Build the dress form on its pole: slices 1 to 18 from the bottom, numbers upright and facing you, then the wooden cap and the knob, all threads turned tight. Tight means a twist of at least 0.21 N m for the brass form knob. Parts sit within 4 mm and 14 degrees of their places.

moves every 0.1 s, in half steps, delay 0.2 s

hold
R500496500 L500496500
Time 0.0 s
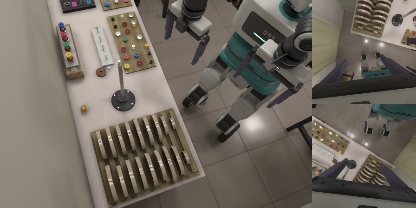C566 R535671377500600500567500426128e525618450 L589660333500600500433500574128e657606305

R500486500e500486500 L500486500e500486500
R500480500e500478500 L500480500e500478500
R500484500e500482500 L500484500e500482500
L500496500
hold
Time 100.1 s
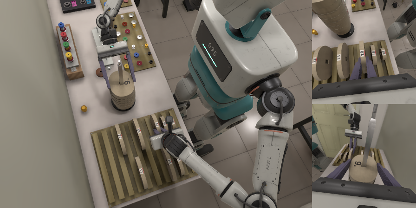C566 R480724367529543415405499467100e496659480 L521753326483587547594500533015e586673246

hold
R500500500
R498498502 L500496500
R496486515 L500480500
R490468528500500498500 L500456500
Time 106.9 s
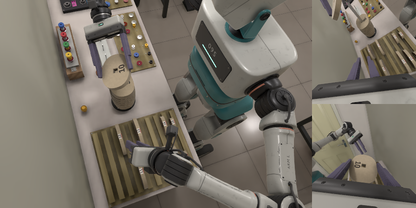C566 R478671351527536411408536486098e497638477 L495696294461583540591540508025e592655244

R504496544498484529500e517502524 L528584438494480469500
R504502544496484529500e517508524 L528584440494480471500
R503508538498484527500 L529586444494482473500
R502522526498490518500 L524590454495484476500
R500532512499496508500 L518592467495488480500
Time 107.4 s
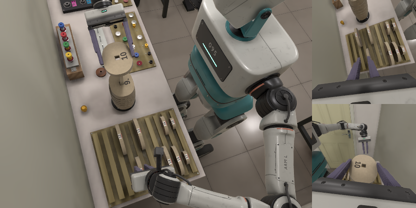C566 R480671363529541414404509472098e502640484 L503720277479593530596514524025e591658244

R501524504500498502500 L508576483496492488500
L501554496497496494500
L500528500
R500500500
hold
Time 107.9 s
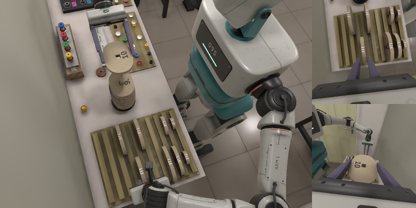C566 R480676367530543415406500467098e503643485 L507741270491596525594500533025e587664245

hold
R502510498498500500500 L501514506
R504524497 L499530510
R504532497498500500500 L498540512
R502532500 L495540511
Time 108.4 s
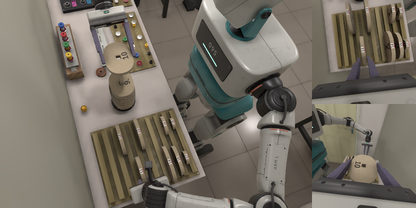C566 R480677366530543415406500467098e503643485 L507744271491596525594500533025e587664245

R500532500 L495540511
R498534500 L495534509500500500487
R500544500 L499522504
R500556500
R500576500e488514489
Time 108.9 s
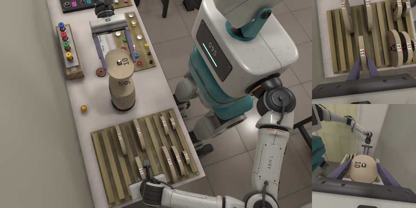C566 R481688366530542415406500467098e502647485 L506754274491596525594500533019e584669247

R500592500 L500500500500500500495
R500600500
R500596500
R500576500
R500554500
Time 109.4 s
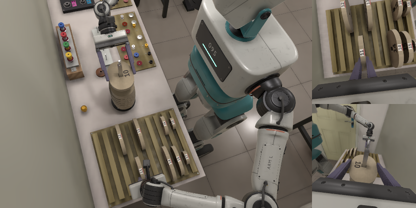C566 R481710366530542414406500466098e499652483 L506754273491596525594500533015e584669246

R500530500
R500514500500500500521
R498506500
hold
hold
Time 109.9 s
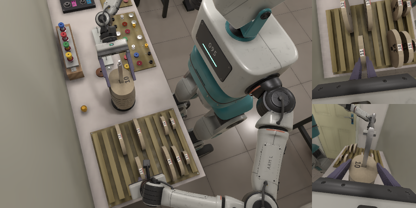C566 R481720366530542414406500467098e497657480 L506754273491596525594500533015e584669246

hold
hold
R500496502 L500496500
R496484513 L500478500
R492468527 L500454500
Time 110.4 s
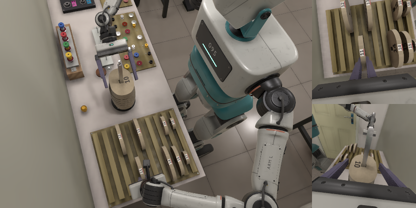C566 R480720366530542415406500467119e496658480 L506754274491596525594500533015e584669246

R485444538501504494497e526476527 L500426502
R483428535500506488500e526476527 L500406502
R489430506501510480500e514478512 L500394500500500500500
R497442476504514471500 L500392502
R502448459504516467500 L493394509501504504500e502462498
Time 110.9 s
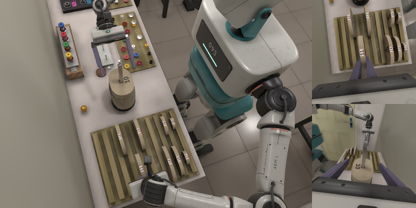C566 R477706373529540413405508471116e502652486 L506734274491596525594501533015e586662245

R502450455504518467500e493486493 L487396520499506510500e500462500
R502452455504518467500e490486487 L475406536498510518500e500470500
R500454458504518467500e490484485 L464418549498514527500
R500452456502518469500e490478483 L458432558496518531500
R502450455502516469500 L456440561496518533500
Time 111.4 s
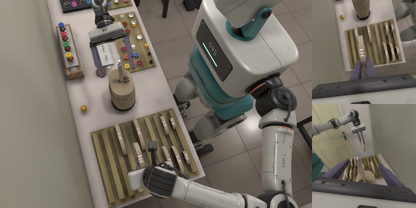C566 R478693363527536411408536486116e500649483 L502709279482595524595511528015e587654245

R502452457504516467500 L456444561498518533500
R502452457504518467500 L456444561498518533500
R500452454504518469500 L456444563496520533500
R499456452502516471500 L456442563496520533500
R497470452501510480500 L456442561498518533500
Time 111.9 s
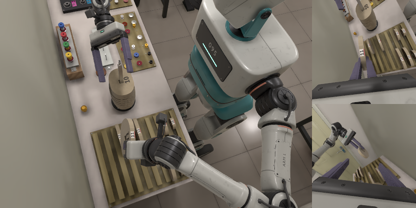C566 R478679349522531408423564503116e496640477 L489691298457586526590543508015e583651246

R496484456501506490500 L456442563498518533500
R496494472499504496500 L459444568496516533500e477488509
L468450575498516529500e473486512
L481468569498510518500
L493484553499504510500
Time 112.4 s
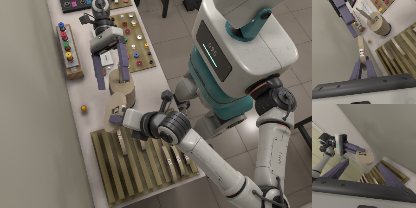C566 R477674340520530407431572508116e493637471 L479678314439573532576565495015e578649248

L500496528
hold
hold
hold
R498500486
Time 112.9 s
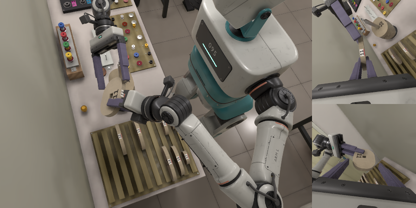C566 R477674340520529406431572508116e493638471 L477674323436569533571570492015e573647250

R496500468
R496500456500498500500e481492462
R494500454e480494458
R494500458498500500500e483498462
R495502464
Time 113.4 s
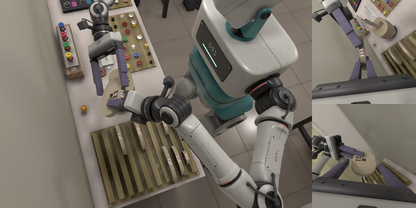C566 R477674333521529407431572507116e490637466 L477674323436569533571570492015e573647250

R497500478
hold
hold
R500500502500500502477
hold
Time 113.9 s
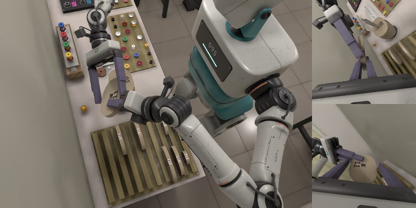C566 R476674327520529406431572507116e487637459 L477674323436569533571570492015e573647250

hold
hold
hold
hold
R498500500500500500495
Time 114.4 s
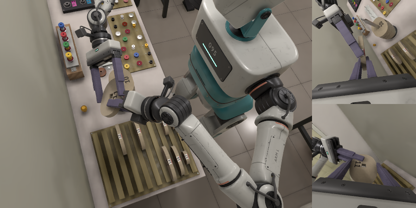C566 R476674327520529407430571507097e487636459 L477674323436569533571570492015e573647250

hold
L502500500500500500510
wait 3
R501500504 L502496500
R503500522 L513486490
R506498542499498504500 L525480476502500498500
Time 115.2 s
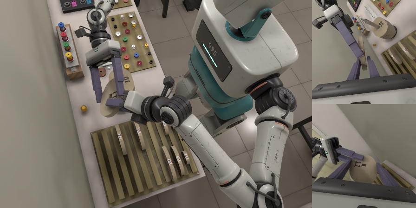C566 R476674327520529407430571507096e487636459 L477674323436569533571570492025e573647250

R509494553498490516500 L537490463505498491500
R510492557498484527500 L540512454506494485500
R505492554496482531500 L525552460509490477500
R505492550496482533500 L507584475514488470500
R505494548496482533500 L497598480514486468500
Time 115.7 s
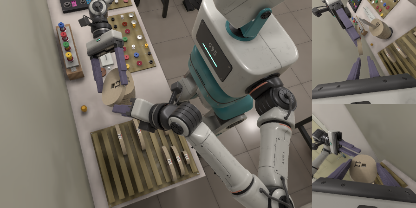C566 R477674338522530407422563502096e491637468 L484673315439572534575566496025e581648247

R507494548496482533500 L497598480514486468500
R507492548496482533500 L499596480514486468500e484522504
R507492548496482533500 L497596480514486468500
R507492548496482533500 L497596480514486470500
R505494548496482533500e522500525 L500596482514486470500
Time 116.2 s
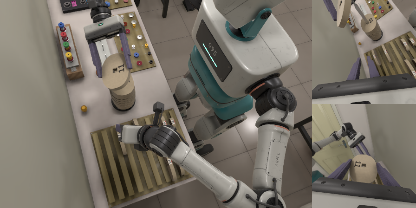C566 R478672352527535410408535486096e497639477 L485698309457582538590541513025e578655247

R505496548498482533500 L500596482512486470500
R504502544498484531500 L498596484512486470500
R502520532499488522500 L495600491511488474500
R502536516498494512500 L494598499507490481500
R501528506 L495580507505494489500
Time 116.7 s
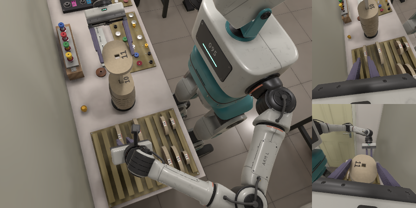C566 R480671365530541414405505470096e503641484 L485724305477586545595511529025e571664250

R500510502 L495556509
R500500500502500500500 L497528506
hold
L500500500
hold
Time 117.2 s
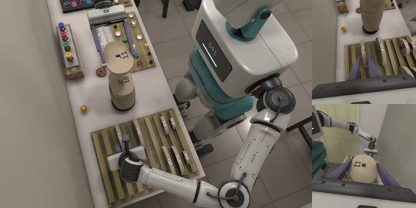C566 R480676367530542414406500467096e503643486 L483742306483586548594500533025e566672254

R502500500498500500500 L500502502
R504508499496500501500 L499512508
R504516499496500499500 L496526517
R502526500 L495534521
R500530500 L493538521
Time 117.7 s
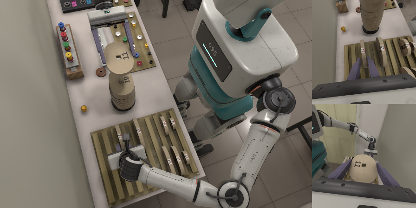C566 R481677367530541414406499467096e503644486 L483744307483586547594501533025e566673254

R500532500 L493536519
R500532500 L494532517500500500487
R500538500 L495518509
R500546500 L499506504
R500564500e491512493
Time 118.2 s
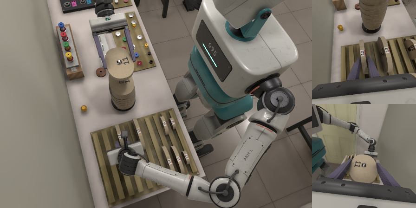C566 R481685367530540414406500467096e503647486 L482754312483586548594500533025e563677258

R500582500e486514488
R500594500 L500500498500500500495
R500592500
R500574500
R500552500
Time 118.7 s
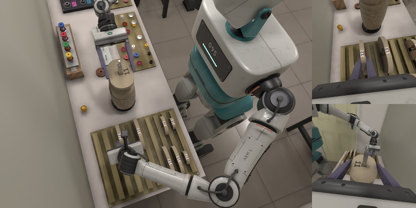C566 R481706367530540414406500467096e500651484 L481754312483586547594500533015e563678258

R498530500
R500514500500500500521
R500504500
hold
hold
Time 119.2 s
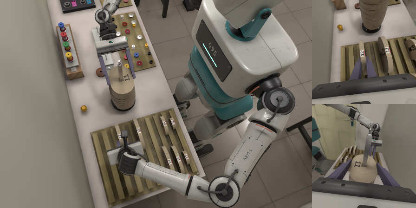C566 R481716367530540414406500467096e498656481 L481754312483586547594500533015e563678258

R498498502 L500496500
R496486515 L500480500
R490468528 L500458500
R485444536499502494500 L500428502
R483430535500506488497e528476526 L500406502
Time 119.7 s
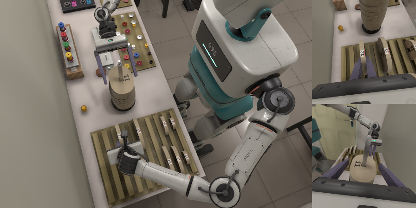C566 R480714369530540414406500467117e498656482 L481751312483586547594500533015e563677258

R489434508503512479500 L502398500
R499446476504514471500 L502396502
R502454457504516467500 L498394502501504504500e505448491
R502456455504516467500 L496396503499506510500
R502458455504516469500 L497406505499512520500
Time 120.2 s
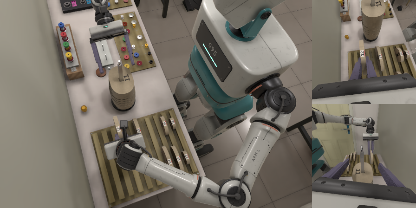C566 R477698370529537412405518476114e502651486 L482725312482586547594501533015e564666255

R502458455504518469500 L495418507498516527500
R502456455504518469500 L493430507496516531500
R500458458504518467500 L493438509496518531500
R500458456504516467500 L493442509496518531500
R500458456504516469500 L493444507498518533500
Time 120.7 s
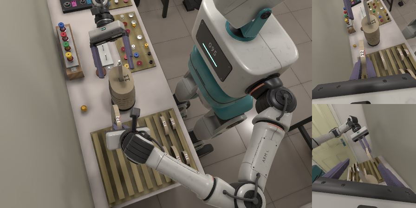C566 R478686358525533409412546492114e499646482 L480702314469582548595523521015e568657252

R502458453502518469500 L493444507498518533500
R502460453502516471500 L495444509498518531500
R497472452501512480500 L495442511496518531500
R496486454501506490500 L493442511496516533500
R498496472499502496500 L494444517498516531500
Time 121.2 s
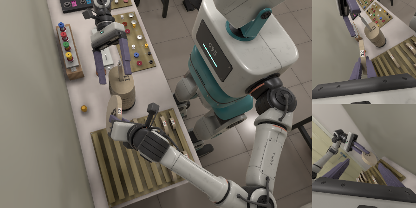C566 R478675345520529406428569506114e496640476 L479686316455573552586551504015e574656249

R499498492e497492490 L498448527498516529500
Re502492498 L501464540498512518500
R500500502500500500500 L504482542499506508500
L502494528501502504500
R500500500
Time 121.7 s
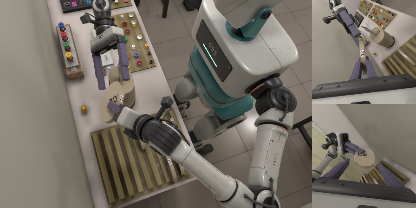C566 R477674340519529406431572508114e493637471 L478674323446563557572569492015e576656248

hold
hold
R498500484 L500500500
R495500466
R494500454
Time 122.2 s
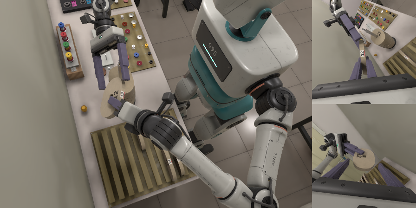C566 R477674340519529406431572508114e493637471 L478674326446562557571570492015e575656248

R493500450
R496500454498500502500
R497498462
R497500478
hold
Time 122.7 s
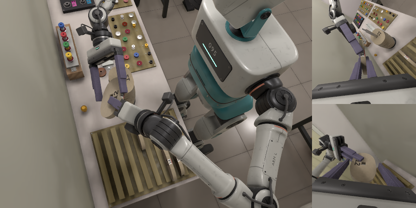C566 R476674328519529406430571507114e488637461 L478674325446562557571570492015e575655248

hold
R500500502500500500477
hold
hold
hold
hold
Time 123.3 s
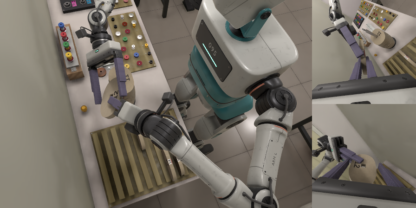C566 R476674326519528406430571507114e487637459 L478674325446562557571570492015e575656248

R498500500500500500495
hold
hold
L502498500500500500510
hold
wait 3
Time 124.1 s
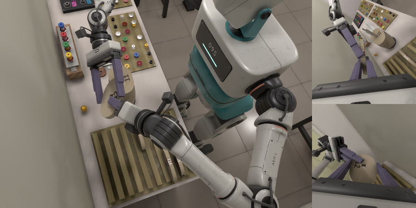C566 R476674326520528406430571507094e487637458 L478674325446562556571570492015e575655248

L500500500
R503500504 L502500498
R505500522 L510490484
R506498544499498504500 L524482468500500498500
R508494555498492516500 L540492454501496492500
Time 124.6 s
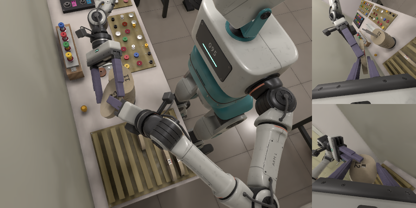C566 R476674327519528406430571507094e487637459 L479673325446562557571570492025e575655248

R508492555498486527500 L548514449502492486500
R505492552496482533500 L543552462503486475500
R507494552496480533500 L532584481504484469500
R505492552496482533500 L527598490504482467500e508510497
R505492550496482533500 L527600490503482465500e506506497
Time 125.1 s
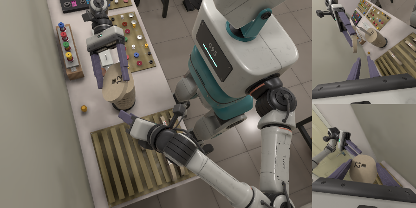C566 R478673341523531408416555497094e492638470 L489679314450568554580560499025e585656245

R507492548498482533500 L529598490503482465500e502514500
R505494548498482533500 L527598490504482467500e494520503
R505494548496482533500 L527598492502482467500e492520503
R505492550496482533500 L529598492502482467500e490516503
R505496550496482533500 L529598492504482467500
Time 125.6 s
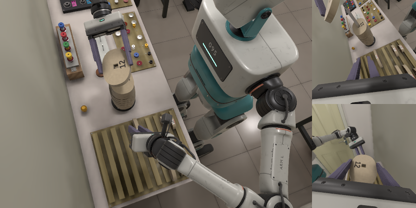C566 R479671355528536411405527481094e498639479 L496706312465579549594532516025e587660245

R504502546496482531500e519506522 L527598492504482467500
R504520532499488522500 L522602499502486473500
R502536516500494512500 L513602506501488480500
R501530506 L505584509500492488500
L499558510
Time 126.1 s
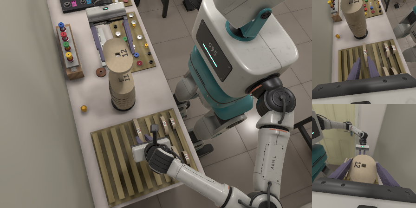C566 R480673366530541414405501468094e503642485 L503733311481586548595504531025e584666246

L499530506
L500510502500500500500
hold
hold
R502508498498500498500 L497512508
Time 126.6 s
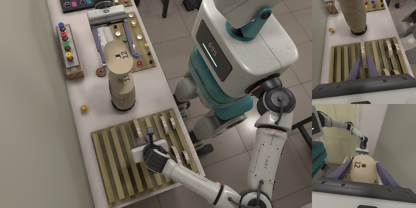C566 R480676367530541414406500467094e503643486 L503744313483586547594500533025e581671248

R506520497496498499500 L496526515
R504530497496498499500 L495536519
R500534500 L493536521
R500534500 L495536521
R500538500 L494530517500500500487
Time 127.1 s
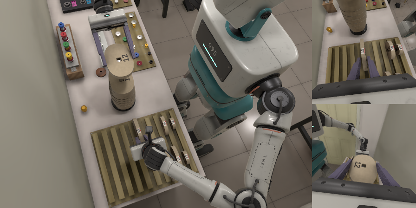C566 R481680366531539413406500466094e503645486 L502750316483586547594500533025e579674249

R500550500 L495518509
R500564500
R500584500e489516491 L500500500
R500596500
R500586500 L500500500500500500495
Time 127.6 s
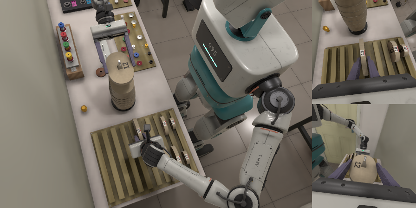C566 R481695366531539413406500466094e501649485 L501755319483586547594500533016e576677251

R500564500
R498534500
R500516500500502500521
hold
hold
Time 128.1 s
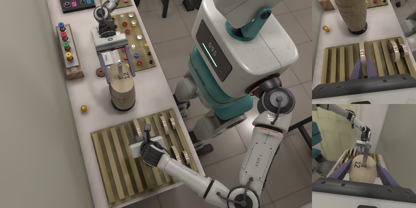C566 R481712366531539413406500466094e498655482 L501755319483586547594500533015e576677251

hold
hold
hold
R498498502 L500496500
R494484515 L500480500
R490468528500500500494 L500458500
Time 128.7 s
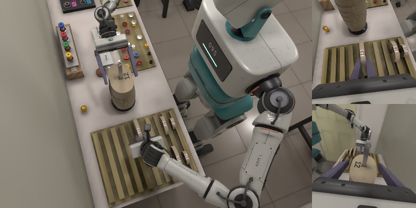C566 R481712366531539413406500467115e498655482 L501755319483586547594500533015e576677251

R485446536501502496500 L500430500
R485432534502506488500 L500410500
R489436508503512479500e511480509 L500400500
R497450476502514471500 L500398502500502502500
R500460458504516467500 L494396501499504506500
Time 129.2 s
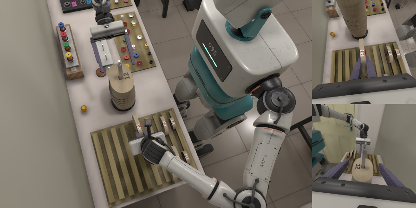C566 R477700374530538412405506470115e503653487 L501738319483587547594500533015e577671249

R502464455504518467500 L486398500500506512500
R502462457504518469500 L476408499499512520500
R502462457504516469500 L469418498498516527500e502472498
R500464456504516469500 L465430499496516529500e502474498
R500464456504518467500 L464436499496518531500
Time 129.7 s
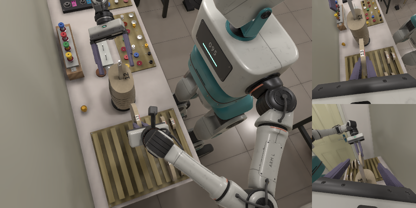C566 R478689363527533410408536486109e501648484 L498712319476585547596512526015e578662248

R502462457504518467500 L464440499498518533500
R502462457504518469500e489472479 L465440497498516533500
R500464454504516469500e486468474 L465440499496516531500
R499468452502516471500e486472472 L465438499496518531500
R495478452501512480500 L465440499496518531500
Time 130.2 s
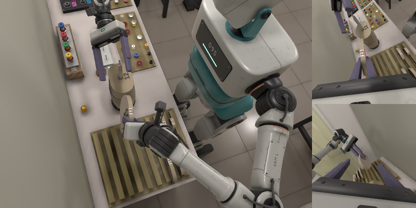C566 R478678351521530407422562502109e498642479 L488694318460577550591540510015e579657247

R496486456501506490500 L466438501498516533500
R498494472 L467440511498516533500
L472446520498516529500
L484462532498510518500
R498500502500500500500 L495480539499504508500
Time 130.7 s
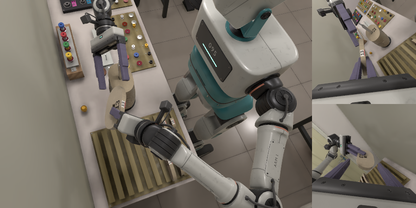C566 R477674340519528406431572508109e493637471 L479678319448565555576565495015e578656247

L500494526501502504500
R500500500 L501500510
hold
hold
R498500484
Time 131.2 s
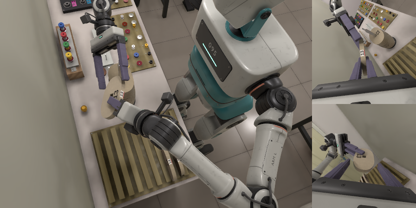C566 R477674340519528406431572508109e493637471 L478674326446562557571570492015e575656249

R496500468
R496500456
R496500454498500500500
R494498456
R497500462
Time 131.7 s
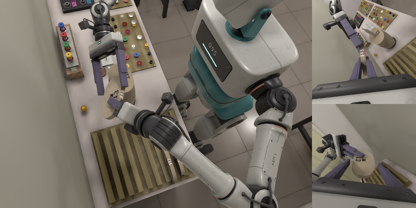C566 R477674333519528406431572508109e490637466 L478674325446562557571570492015e575656249

R499498478
R499500494
hold
R500500500500500500476
R500500500
